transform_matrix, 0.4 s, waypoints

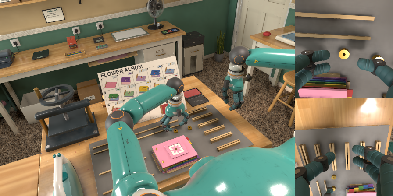R 430 -292 1029, 1 1 -100, -100 1 -1, 30, tips 0 -24 145, 12 23 146, -12 23 147. L 498 -53 928, 1 1 -100, -1 -100 -1, 42, tips 0 30 130, 12 -29 131, -12 -29 132. Base. Camera -157 262 1638, 78 -23 -59, -35 -93 -10
right matrix: -0.014 -1.000 0.012 0.430 -1.000 0.015 0.009 -0.292 -0.009 -0.012 -1.000 1.029; gripper: 0.030; thumb: 0.000 -0.024 0.145; index: 0.012 0.023 0.146; middle: -0.012 0.023 0.147
left matrix: 1.000 -0.010 0.006 0.498 -0.010 -1.000 0.008 -0.053 0.006 -0.008 -1.000 0.928; gripper: 0.042; thumb: 0.000 0.030 0.130; index: 0.012 -0.029 0.131; middle: -0.012 -0.029 0.132
base: 0.000 0.000 0.000

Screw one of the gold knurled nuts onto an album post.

right matrix: -0.015 -1.000 0.011 0.430 -1.000 0.015 0.009 -0.292 -0.009 -0.011 -1.000 1.029
left matrix: 1.000 -0.011 0.000 0.497 -0.011 -1.000 -0.001 -0.053 0.000 0.001 -1.000 0.896; gripper: 0.030; thumb: 0.000 0.024 0.129; index: 0.012 -0.021 0.131; middle: -0.012 -0.021 0.131
